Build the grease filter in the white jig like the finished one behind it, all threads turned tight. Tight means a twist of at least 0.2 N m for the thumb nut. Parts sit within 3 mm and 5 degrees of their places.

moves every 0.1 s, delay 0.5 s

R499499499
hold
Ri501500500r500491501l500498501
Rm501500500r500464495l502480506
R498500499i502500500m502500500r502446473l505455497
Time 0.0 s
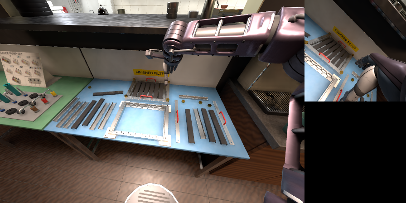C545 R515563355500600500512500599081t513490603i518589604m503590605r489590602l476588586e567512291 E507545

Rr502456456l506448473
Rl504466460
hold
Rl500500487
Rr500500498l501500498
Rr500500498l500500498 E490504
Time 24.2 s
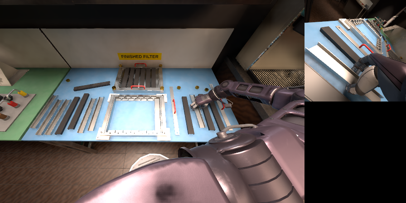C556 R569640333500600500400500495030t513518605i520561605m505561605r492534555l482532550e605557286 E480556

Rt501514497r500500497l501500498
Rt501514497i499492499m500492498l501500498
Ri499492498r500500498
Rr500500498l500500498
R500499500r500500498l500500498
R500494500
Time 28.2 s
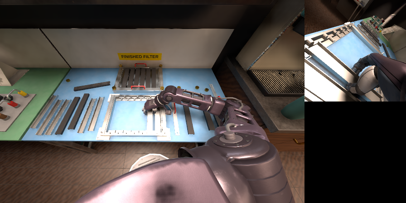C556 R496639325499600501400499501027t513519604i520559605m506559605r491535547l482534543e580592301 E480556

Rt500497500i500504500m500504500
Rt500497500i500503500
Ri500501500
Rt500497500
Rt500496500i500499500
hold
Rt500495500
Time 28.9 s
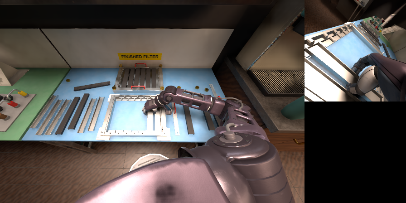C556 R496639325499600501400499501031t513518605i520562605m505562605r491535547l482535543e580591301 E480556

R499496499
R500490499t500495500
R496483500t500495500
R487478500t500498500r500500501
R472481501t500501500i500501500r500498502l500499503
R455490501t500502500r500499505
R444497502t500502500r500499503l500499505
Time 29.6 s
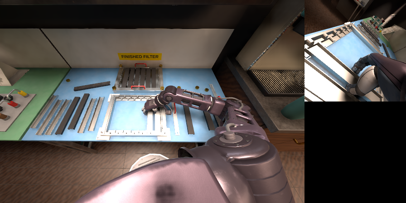C556 R496638325499600501400499501034t513517604i520562605m505564605r491535547l482535543e580591301 E480556

R440499502r500500502
R440499502500499500500r500500502l501499503
R440499502
R440499502
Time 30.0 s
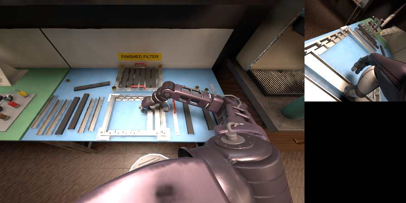C556 R490631325499600501400499501038t513513604i520562605m505564605r492535548l482534544e576591305 E480556

R440499502r500500502l500500501
R440500502
R440500502r500500502
R440499502
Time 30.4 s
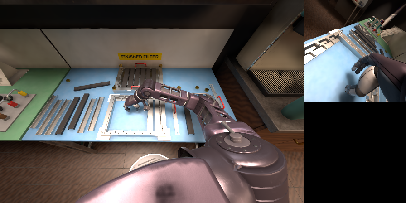C556 R468630326500600500400500500037t513514604i520563605m505564605r492534552l482533548e554598312 E480556

R440499502r500500501
R446502501500499500500e446480493
R455506501e455477495
R471506501501500501500e471482497
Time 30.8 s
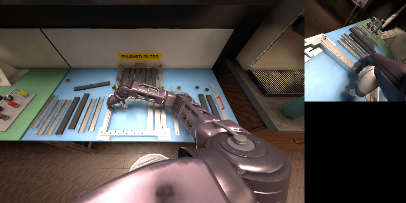C556 R443630327500600500400500500037t513514604i520563605m505564605r492534554l482533550e530598314 E480556

R486503501
hold
hold
hold
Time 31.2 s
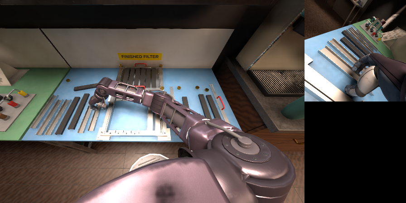C556 R420630327500600499400500499037t513514604i520563605m505564605r492534555l482533550e506592312 E480556

hold
hold
hold
hold
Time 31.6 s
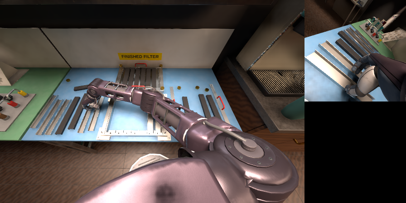C556 R412632328500600500400500499037t513514604i520563605m505564605r492534555l482533550e499587311 E480556

R501508499t500499500i500502500m500502500e500500501
R501516498e501499501
R501520499i500502500e499499500
R500517499t500499500e498499499
R500510499e499499500
hold
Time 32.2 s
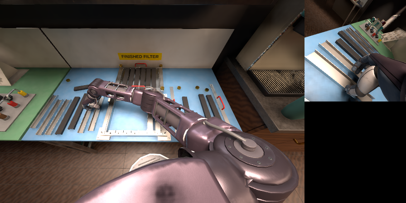C556 R412632328499600500400499499037t513514604i520563605m505564605r492534555l482533550e499587311 E480556

hold
hold
Rt500505500i500495500m500495500
hold
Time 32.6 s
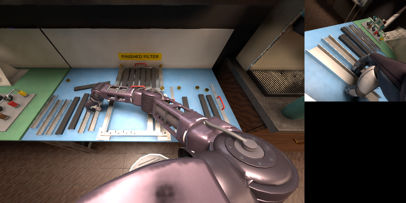C556 R413639328500600500400500499039t513514604i520565605m505566605r492534555l482533550e499587311 E480556

Rm500495500
Rt500504500i500495500m500495500
Rt500504500m500495500
Rt500499500i500501500m500499500
Rt500506499i499499500m500498499
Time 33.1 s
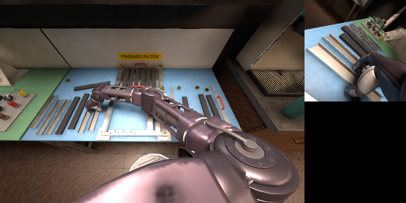C556 R413640328499600500400499499038t513514604i520565605m505564605r492534555l482533550e499586311 E480556

Rt501512498i499496499m500496498r500500498l501500498
Rt501516496i499493498m500493497
Rr500500497e499495503
Rt501515496i500492498m499491497l501500498
Rr500500498
R500497499r500500498l500500498e500495504
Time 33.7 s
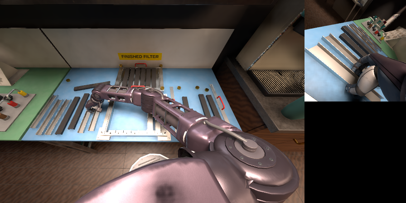C556 R413640328499600500400499499030t513518604i520560605m505559605r492534555l482533550e499586311 E480556

R500490499m500492498r500500498l500500498e501488508
R501480499
R505469498r500500498l500500498
R512464498
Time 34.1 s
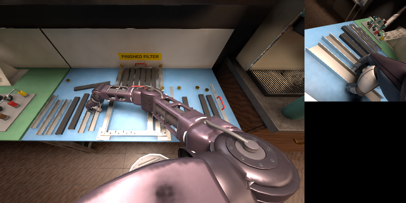C556 R413640328500600500400500499027t513519604i520559605m505559605r492534552l483533547e499585312 E480556

R528471498
R545485497r500501499l500501499
R555495497
R557499496
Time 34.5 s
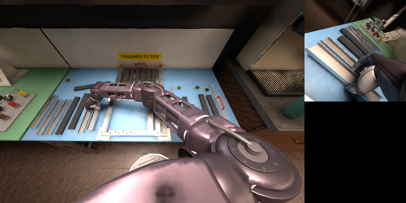C556 R413635328500600500400500499027t513519604i520559605m505559605r492534550l482533545e500581314 E480556

R556500496
R555500496r500501499l500501499
R556500496
R556500496
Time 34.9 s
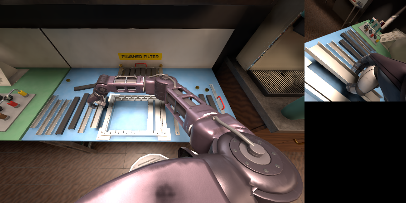C556 R426625327499600501400499499027t513519604i520559605m506559605r492534549l482533544e513578321 E480556

R556501496499501499500
R556501496r499501499
R554501496
R551503496500500500500
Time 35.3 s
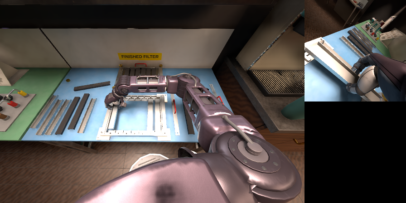C556 R448625326499600501400499499027t513519604i520559605m506559605r492535548l482534543e535580325 E480556

R539512497
R524519497
R510516498
hold
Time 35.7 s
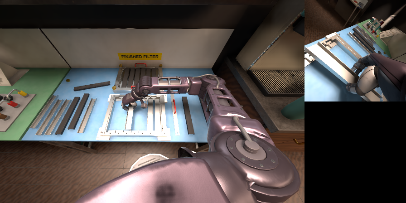C556 R471625325499600500400499501027t513519604i520559605m506559605r492536547l482535543e558578322 E480556

hold
hold
hold
hold
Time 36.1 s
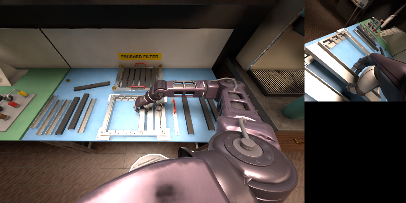C556 R485631324499600500400499501027t513519604i520559605m506559605r491536547l482535543e572577315 E480556

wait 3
R498504500501500500500
R498510500502500500500
R498512499
R499511499
R499510499
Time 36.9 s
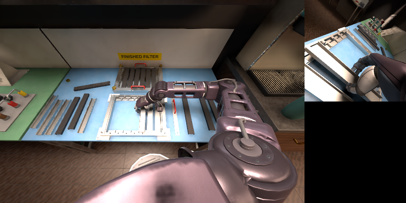C556 R485631324499600500400499501027t513519604i520559605m506559605r491536547l482535543e573578315 E480556

R500509499
R500505499
hold
R499500500
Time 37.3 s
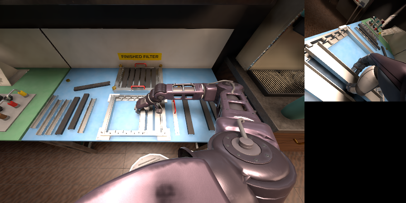C556 R485635324499600502400499500027t513519604i520559605m506559605r491536547l482535543e572579315 E480556

hold
hold
Rt501508499i499496500m500496499
Rt499500500i500499500m500499500
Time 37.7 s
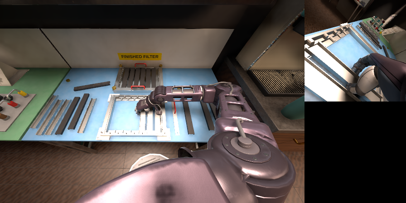C556 R485638324499600502400499500027t513519604i520559605m506559605r491536547l482535543e572581314 E480556

Rt500498500i500502500m500502500
Rt500497500i500504500m500504500
hold
Ri500501500m500502500
Rt500498500
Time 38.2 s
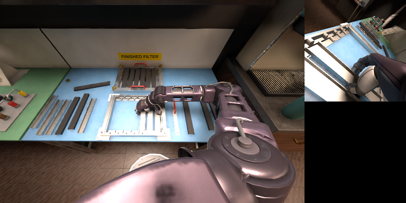C556 R485639325499600502400499500028t513519604i520559605m506559605r491536547l482535543e572581314 E480556

hold
hold
Rt500497500
R500497499
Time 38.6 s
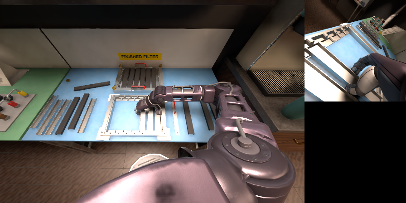C556 R485638325499600502400499500033t513517604i520562605m506562606r491536547l482535543e572581314 E480556

R500491499
R500485499
R499480499t500499500m500501500r500500501l500500501e503488504
R499482499t500501500i500501500r500499503l500499503
R499490499l501498505
Rr500498505
Rr500500503l500500503
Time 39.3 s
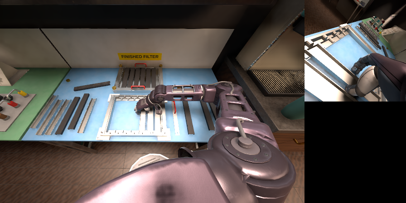C556 R485636325499600502400499501036t513514604i520562605m506563606r491536547l482535543e572581314 E480556

Rr500500503l500500502
Rr500500503
Rr500500502l500500501 B502505500
Rl501500501 B505514500
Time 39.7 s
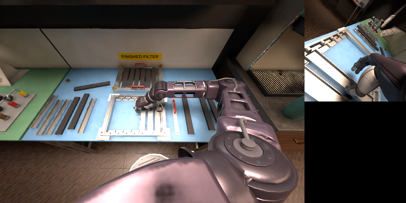C556 R485631324499600502400499501036t513515604i520563605m506564606r491535550l482533546e573577315 E480556

Rr500500501 B509524499
B513534499
B516542500
B518550500
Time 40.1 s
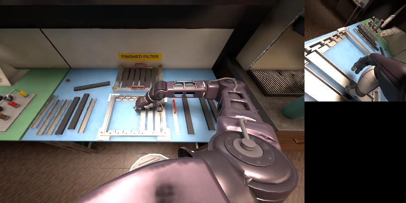C556 R485631324499600502400499501036t513515604i520563605m506564606r491534554l482533549e573577315 E480556

B520554499
B522559499
B524562499
B524564499
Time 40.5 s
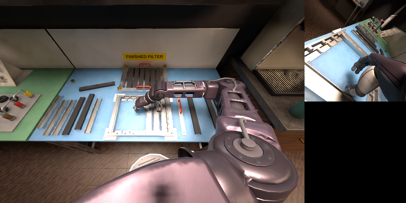C556 R484631324499600502400499500036t513515604i520563605m506564606r491534555l482533550e574577316 E480556

B523562499
B522560499
B521556499
B519551499
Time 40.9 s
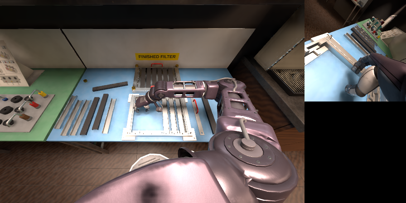C556 R484631324499600502400499500036t513515604i520563605m506564606r491534555l482533550e576577316 E480556

B516544499
B514536499
B510527499
B506517500
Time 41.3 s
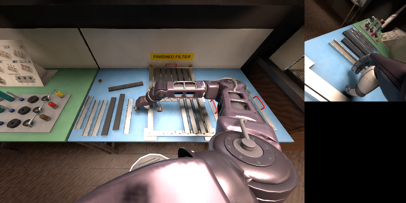C556 R485631325499600502400499501036t513515604i520563605m506564606r491534555l482533550e577577316 E480556

B503507500
hold
hold
hold
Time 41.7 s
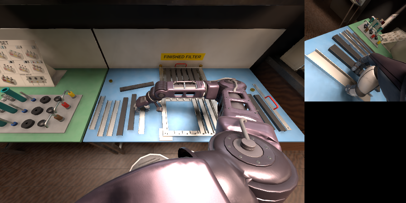C556 R485631325499600502400499501036t513515604i520563605m506564606r491534555l482533550e576577315 E480556

hold
R485500498t500498500i500503500m500502499
R472501497
R458501496
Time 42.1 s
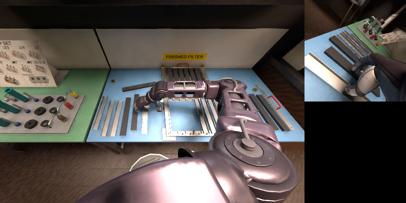C556 R485631325499600502400499501036t513515604i520563605m506564606r491534555l482533550e573577315 E480556

R450501496
R446501495499499500500
R446501495
R447501495
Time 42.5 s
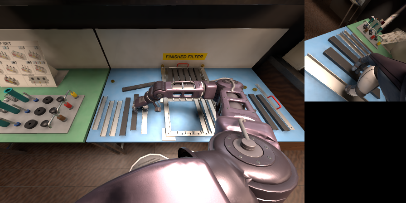C556 R481631324499600502400499500038t513514604i520564605m506565605r491534555l482533550e571578316 E480556

R447501495
R448501495500500500500
R453501495e454498499
R463501496e464497498
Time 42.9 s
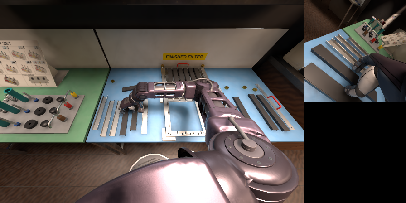C556 R462632323499600500400499500040t513513604i520566605m506566605r491534555l482533550e554583321 E480556

R475500497e475499497
R487500498
hold
R500500499500500500500
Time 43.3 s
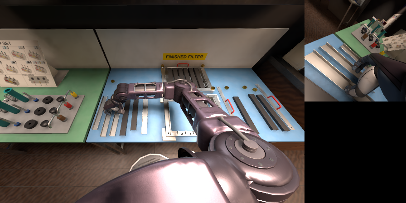C556 R441632321500600500400500499040t513513604i520566605m506566605r491534555l482533550e533586322 E480556

hold
hold
R500507499
R500515499
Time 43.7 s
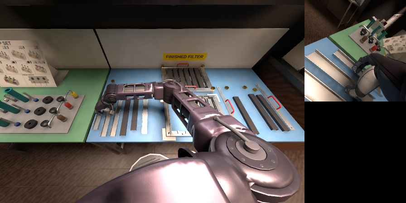C556 R432632320500600500400500499040t513513604i520566605m506566605r491534555l482533550e521585321 E480556

R500519499
R500516499
R500509499
R500503499
hold
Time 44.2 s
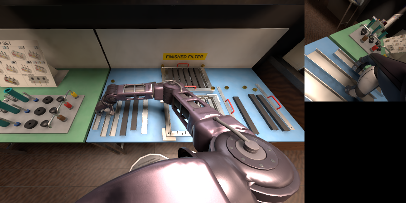C556 R432634320500600500400500499040t513513604i520566605m506566605r491534555l482533550e521585321 E480556

hold
hold
hold
Rt500505500i500495500m500496500
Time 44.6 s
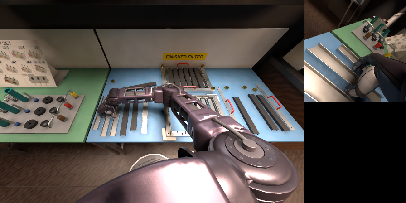C556 R432640320500600500400500499040t513513604i520566605m506566605r491534555l482533550e521588319 E480556

hold
Rt500505500i500495500m500496500
Rt500504500i500495500m500496500
Rt500504500i500495500m500496500
Rt500499500i499500500m500496500
Rt500503500i499498500m499500500
Rt501509498i499496499m499498499r500500499l500500499
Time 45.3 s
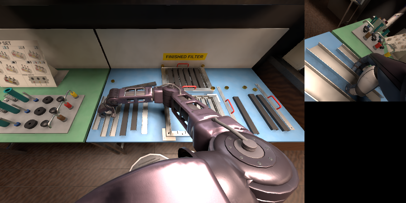C556 R432640320500600500400500499033t513517604i520562605m506562605r491534555l482533550e521588319 E480556

Rt501516496i499493498m499495498r500500498l500500498
Ri499493498m500494498
Rt501515496i499491498m500493498r500500498l501500498
Rt501514497r500500498l501500498
Rr500500498
Rr500500498l500500498
R500494499
R500486499r500500498l500500498
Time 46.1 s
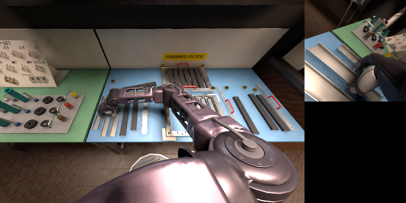C556 R432640320500600500400500499027t513520604i520560605m505560605r491534553l482533547e521588319 E480556

R502474499
R507464499
R520466499t501515496i500492498r500501498l500501499
R537479501
R550492501
R556498501
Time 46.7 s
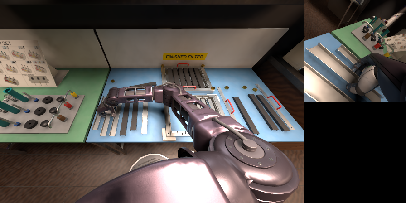C556 R432637320500600500400500499028t513519604i520559605m505559605r492534550l482533545e521587320 E480556

R557500500e557493497
R557500500
R556500500
R555500501
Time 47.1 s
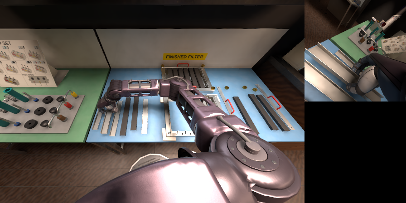C556 R440626320500600500400500499027t512519604i520559605m505559605r492535548l482534544e530582323 E480556

R555500501
R556500501
R556500500
R555500500
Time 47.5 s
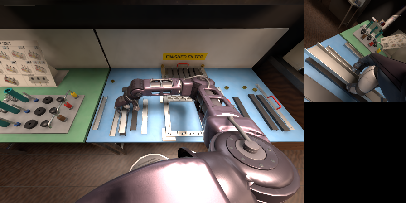C556 R463625321500600500400500500027t512519604i521559605m505559605r492535548l482534544e552580322 E480556

R555500501
R556500501
R555499501
R555499501
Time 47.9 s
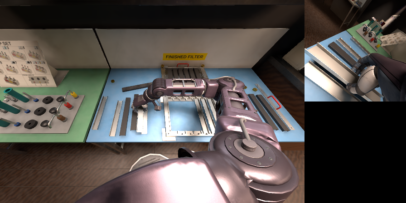C556 R485625322500600500400500500027t512519604i521559605m505559605r492535548l482534544e574575315 E480556

R555500502
R555500501
R555500501
R555500501
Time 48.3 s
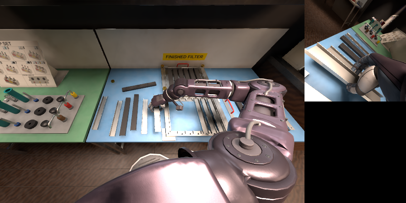C556 R508625323500600500400500499027t512519604i521559605m505559605r492535548l482534544e592567303 E480556

R555500501
R554500501
R546506501
R531517501
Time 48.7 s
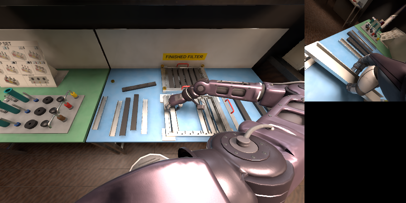C556 R531625324500600500400500500027t512519604i521559605m505559605r492535548l482534544e603557290 E480556

R516519501
R505511501
R500502500
hold
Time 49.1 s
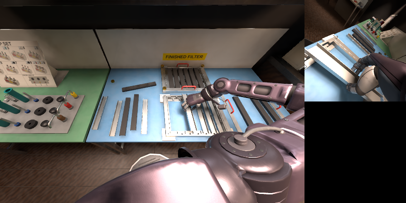C556 R554626324500600500400500500027t512519604i521559605m505559605r492535548l482534544e608548280 E480556

hold
R498502499501501500500
R498505499
R498507499501502500500
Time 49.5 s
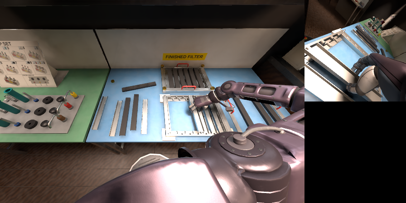C556 R562631325499600500400499499027t512519604i521559605m505559605r492535548l482534544e608549279 E480556

R498508499
R498508499
R498508500
R499509500
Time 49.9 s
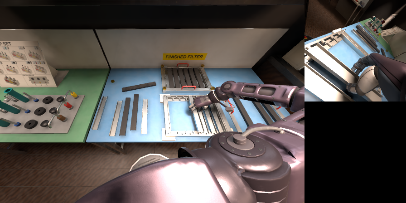C556 R562632325500600500400500500027t512519604i521559605m505559605r492535548l482534544e608549279 E480556

R499508500
R499505499
hold
hold
